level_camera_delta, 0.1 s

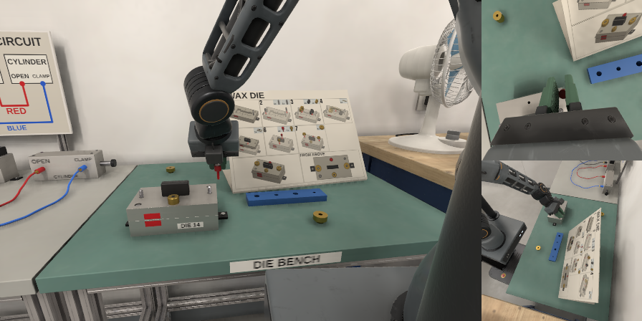R -53 157 512, -1 77 64, 100 0 2, 14. Base. Camera 276, 0 30 95, 100 1 0

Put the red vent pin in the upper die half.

R447490490500493501486 B500500500
